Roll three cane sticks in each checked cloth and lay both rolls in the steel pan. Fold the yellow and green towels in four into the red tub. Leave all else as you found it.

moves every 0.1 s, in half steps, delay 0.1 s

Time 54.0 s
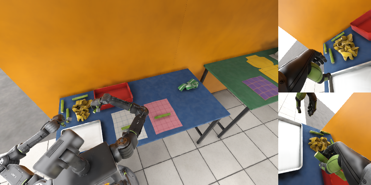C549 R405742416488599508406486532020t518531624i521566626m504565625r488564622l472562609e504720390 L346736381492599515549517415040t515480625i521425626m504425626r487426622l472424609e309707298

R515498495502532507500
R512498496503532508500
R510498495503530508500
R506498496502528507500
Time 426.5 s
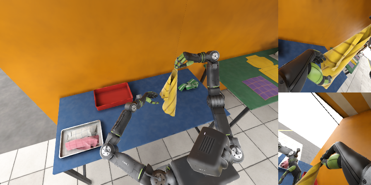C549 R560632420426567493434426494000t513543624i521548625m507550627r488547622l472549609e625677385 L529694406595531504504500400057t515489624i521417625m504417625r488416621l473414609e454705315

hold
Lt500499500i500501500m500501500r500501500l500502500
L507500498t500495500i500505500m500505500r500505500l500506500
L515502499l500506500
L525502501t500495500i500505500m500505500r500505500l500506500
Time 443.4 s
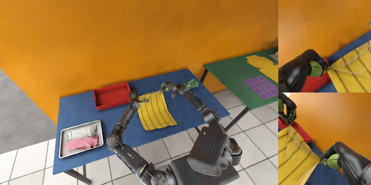C549 R552729463465587535439450561000t513547623i521550626m503551628r488547622l472549609e635728384 L490730443506586550519548414000t514457624i522451625m506453625r488453622l472451609e463700327

R495504524510506508500 L495504524512498507500
R494504526510506508500 L497504525512498507500e517514517
R494504526510504508500 L494504526512498507500
R495504524508504507500t507530483 L494504526513498505500
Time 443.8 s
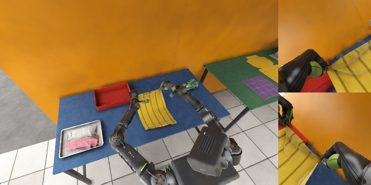C549 R551730470461582543444443560000t513547623i521550626m503551628r488547622l472549609e633728383 L488731449501582558518557420000t514458624i522451625m506453625r488453622l472451609e466704330

R496506520506506507500 L496506522511498504500
R497500518508504507500 L497500518509498504500
R498500512506502507500 L498498512507500503500
R499500508503502503500 L500500506505500504500
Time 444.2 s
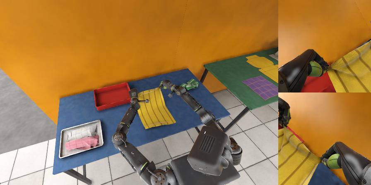C549 R550731474459578547449437559000t513547623i521550626m503551628r488547622l472549609e630729383 L487732454498578563518562424000t514458624i522451625m506453625r488453622l472451609e468707332

R499498502502502501500 L499500502
R501496498
L501496498
hold
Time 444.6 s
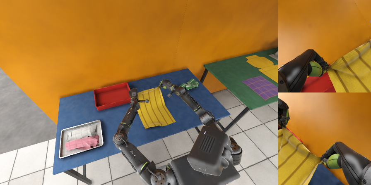C549 R550732476458577549450436558000t513547623i521550626m503551628r488547622l472549609e629730383 L486732455497576564517564425000t514458624i522451625m506453625r488453622l472451609e469709333

hold
hold
R501498498
L501494498
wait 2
L501498496
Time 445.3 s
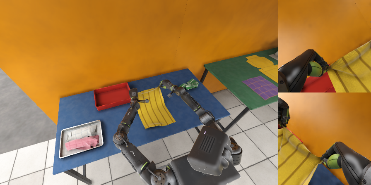C549 R550732476458577549450436558000t513547623i521550626m503551628r488547622l472549609e629730383 L487732455497576564516564425000t514458624i522451625m506453625r488453622l472451609e469709333

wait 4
R501490498 L501490498
R501484498501502503500 L500482500503500499500
R501474498503502503500 L500472500504500500500
R500470500505502504500 L500466500506498500500
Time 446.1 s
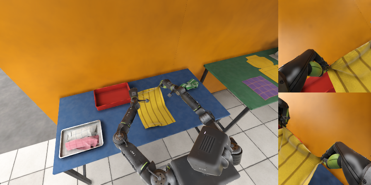C549 R550730476458576549451435558000t513547623i521550626m503551628r488547622l472549609e629729383 L486730455497576565517564425000t514458624i522451625m506453625r488453622l472451609e469708333

R499466502505504504500 L500460500506498500500
R500468500505504504500 L499462502504500501500
R500472500 L499466502504500501500
R500476500504502501500 L500472500504500500500
